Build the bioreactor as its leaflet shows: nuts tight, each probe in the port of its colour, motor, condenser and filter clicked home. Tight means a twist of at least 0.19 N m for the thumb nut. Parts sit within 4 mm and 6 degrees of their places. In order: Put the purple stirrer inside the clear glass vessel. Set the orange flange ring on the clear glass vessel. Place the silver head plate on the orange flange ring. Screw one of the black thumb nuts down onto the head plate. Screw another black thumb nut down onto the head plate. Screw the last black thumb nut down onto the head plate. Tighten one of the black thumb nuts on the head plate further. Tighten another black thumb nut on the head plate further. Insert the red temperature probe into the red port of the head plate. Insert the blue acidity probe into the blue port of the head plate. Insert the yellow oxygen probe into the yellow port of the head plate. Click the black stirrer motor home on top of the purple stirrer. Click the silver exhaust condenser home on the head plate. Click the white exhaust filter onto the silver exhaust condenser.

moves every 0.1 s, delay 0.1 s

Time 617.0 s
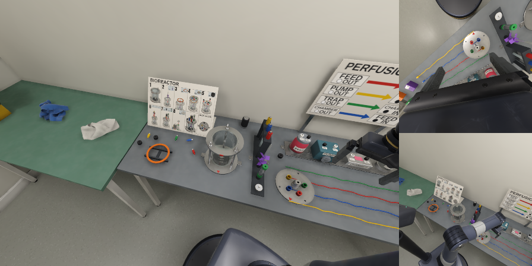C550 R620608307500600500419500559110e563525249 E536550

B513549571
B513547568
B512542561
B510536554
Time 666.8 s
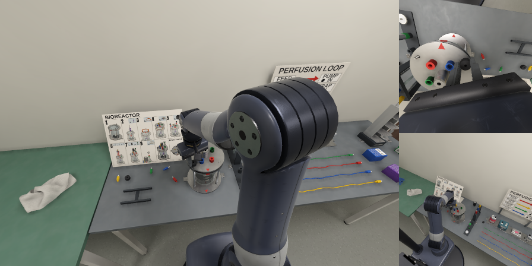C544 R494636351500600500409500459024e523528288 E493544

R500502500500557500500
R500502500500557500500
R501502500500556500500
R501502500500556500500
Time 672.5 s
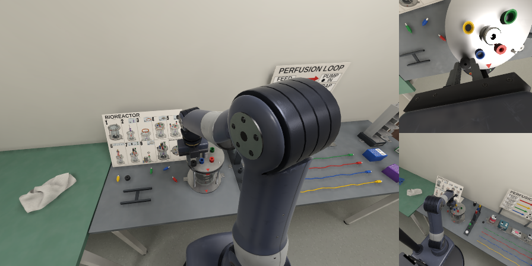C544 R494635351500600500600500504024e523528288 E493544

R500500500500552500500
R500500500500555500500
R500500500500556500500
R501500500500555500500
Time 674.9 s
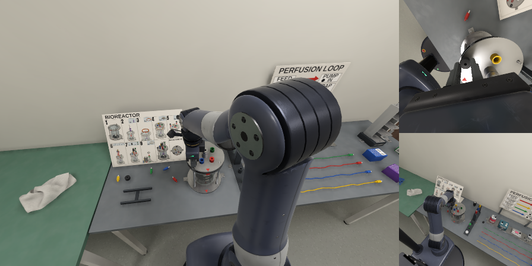C544 R494635351500600500511500599024e523528288 E493544

R501500500500550500500
R500499500500537500500
R500499500500524500510
R500499500500513500507
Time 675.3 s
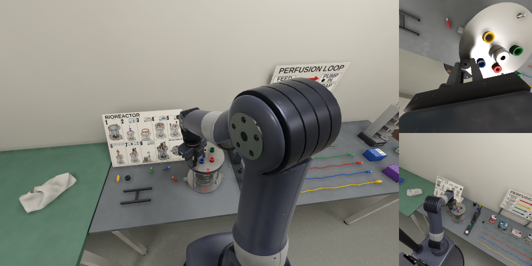C544 R494635351500600500573500569024e523528288 E493544

hold
R501500499
R501500499500496500500
R501500500500476500500
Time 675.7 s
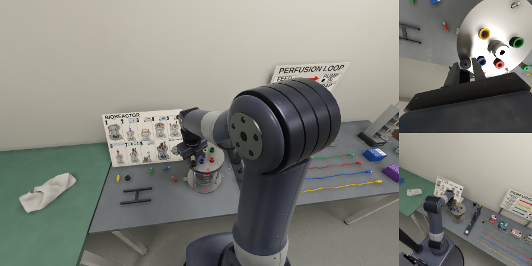C544 R493635351500600500580500560031e523528288 E493544

R501500500500455500500
R501499500500447500500
R501499499500445500500
R501499499500444500500
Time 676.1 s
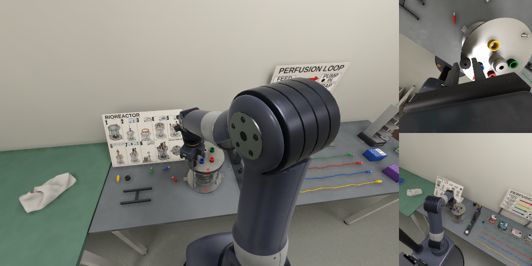C544 R494635351500600500527500596031e523528288 E493544

R501500500500444500500
R501500500500444500500
R500500500499445500500
R500499499499444500500
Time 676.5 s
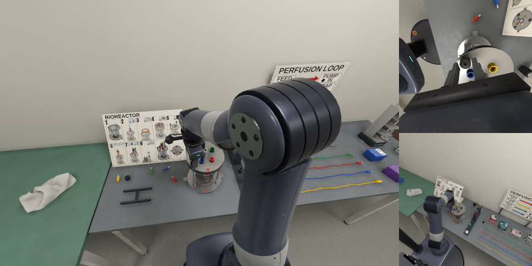C544 R494635351500600500447500585031e523528288 E493544

R501499499500444500500
R501499499500444501500
R501500500500445501500
R501500500500444500500
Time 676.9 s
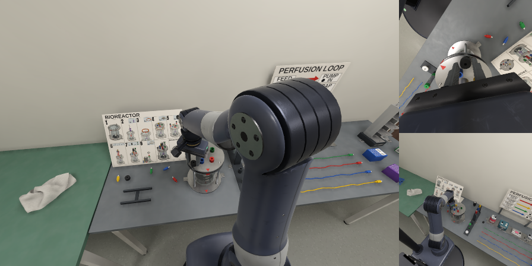C544 R493635351500600500404500527031e523528288 E493544

R501500500500445500500
R500500500500444500500
R501499500500444500500
R501499499500445500500
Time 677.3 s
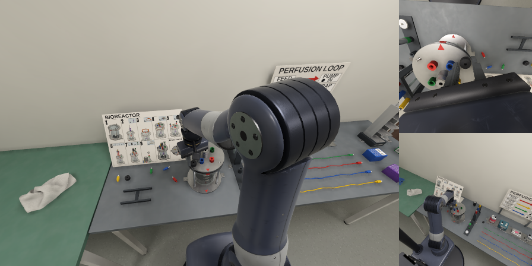C544 R493635351500600500416500446031e523528288 E493544

R501499499500445500500
R501500500500444500500
R501500500500444500500
R501500500500444501500
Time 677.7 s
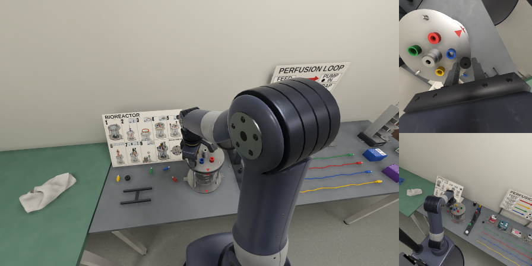C544 R494635351500600500483500401031e523528288 E493544

R500499499500444501500
R501499499501445500500
R501499500501444500500
R501500500500444500500
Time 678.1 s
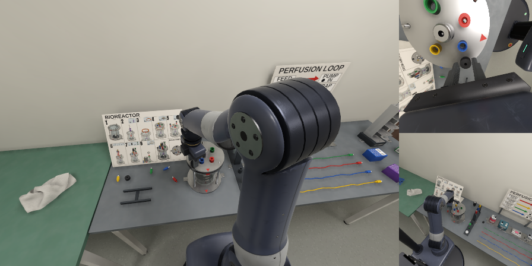C544 R494635351500600500562500421031e523528288 E493544

R500500500500444500500
R500500499500445500500
R501499499500449500500
R501499500500468500500
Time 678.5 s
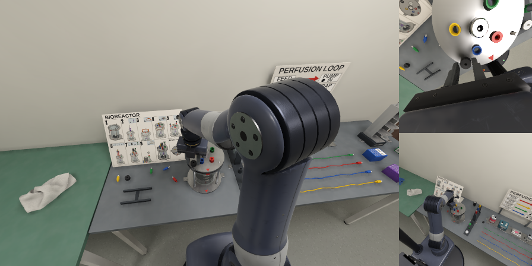C544 R493635351500600500600500493031e523528288 E493544

R501499500500489500500
R501500500500498500500
R501500499500500501469
hold
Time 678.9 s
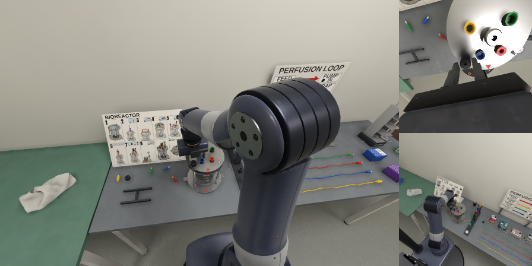C544 R494635351500600500597500522031e523528288 E493544

hold
hold
hold
hold
R501499500500523500500
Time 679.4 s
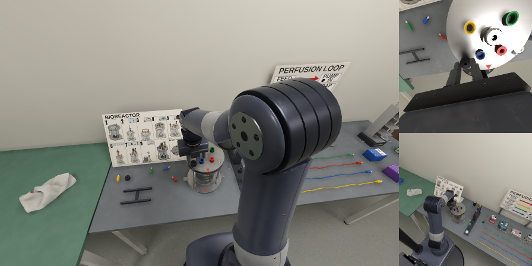C544 R494635351499600500598501522024e523528288 E493544

R501499500500546500500
R501499500500555500500
R501499500500556500500
R501499500500555500500
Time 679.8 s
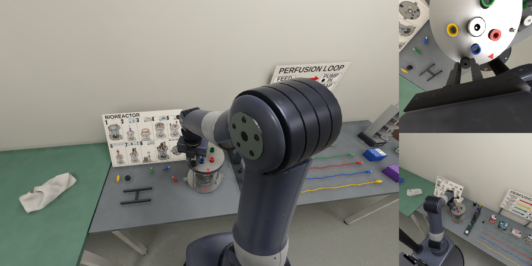C544 R494635351499600500595501468024e524528288 E493544

R501499500500555500500
R501499500500556500500
R501499500499555500500
R501499500499555500500
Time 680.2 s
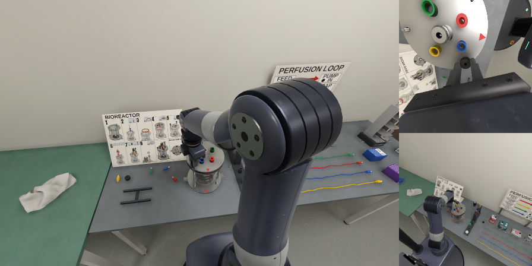C544 R494635351500600501539501408024e524528288 E493544

R501499500499556500500
R501499500499556500500
R501499500499556500500
R501499500499555500500
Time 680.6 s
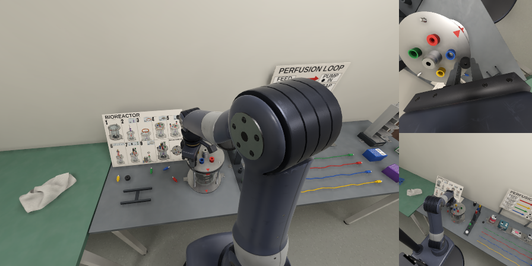C544 R494635351500600501458500409024e524528288 E493544

R501499500499556500500
R500499500500555500500
R500499500500556500500
R500499500500556500500
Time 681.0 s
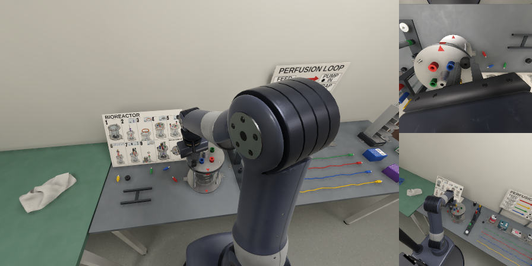C544 R493635351500600500402500480024e523528288 E493544

R501499500500556500500
R501499500501555500500
R501499500501556500500
R500499500500556500500
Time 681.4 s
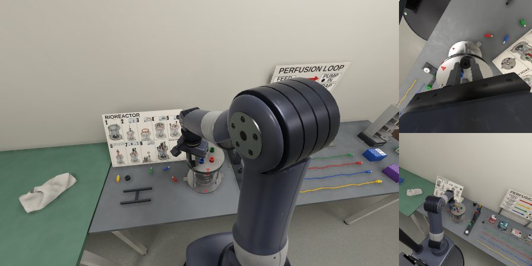C544 R494635351500600500414500550024e523528288 E493544

R500499500500556500500
R500499500500556500500
R500499500500556500500
R500499500500556500500
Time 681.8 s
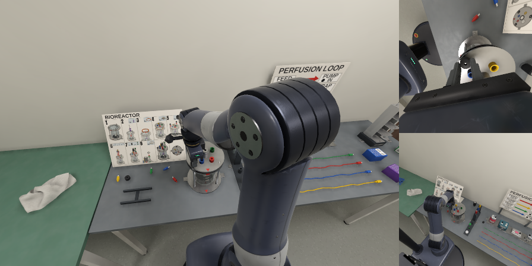C544 R494635351500600500480500598024e523528288 E493544

R500499500500556500500
R500499500500555500500
R500499500500552500500
R501499500500532500500
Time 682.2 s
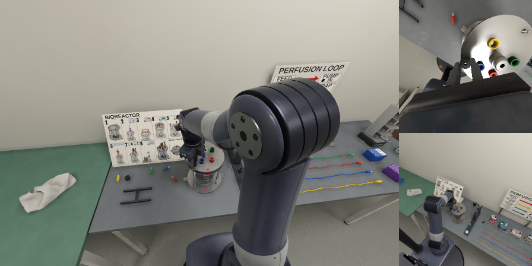C544 R494636351500600500559500580024e523528288 E493544

R501499500500512500500
hold
hold
R500499500500500500510
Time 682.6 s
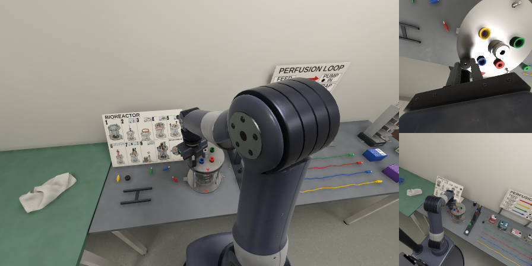C544 R494636351500600500580500560024e523528288 E493544

R500499500500500500507
hold
hold
hold
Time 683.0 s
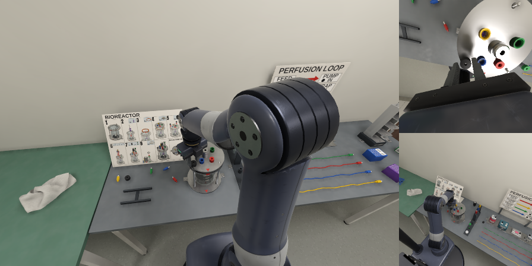C544 R493635351500600500580500560031e523528288 E493544

hold
R505491501500500500515
R511482505500498500500
R523478512500492501500
R535480517500484500500
R543483522500475500500
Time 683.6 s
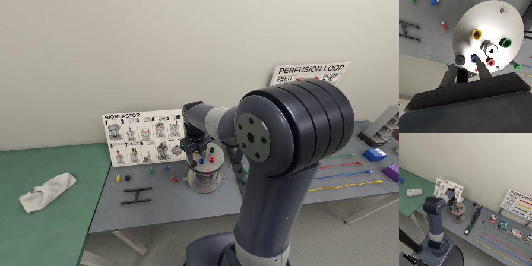C544 R498629354500600500577500564046e526527286 E493544

R546486524500469500500
R547490525500466500500
R547494525501465500500
R548497525501464500500
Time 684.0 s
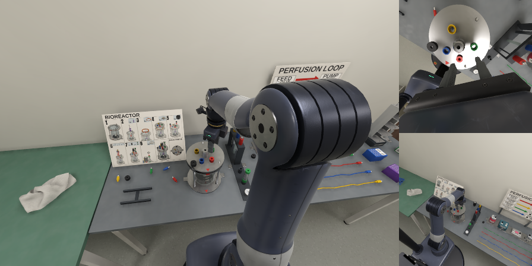C544 R518623364499600500543501590046e530527288 E493544

R548500525500465499500
R548503526500465499500
R546506525501465500500
R546511524501464500500
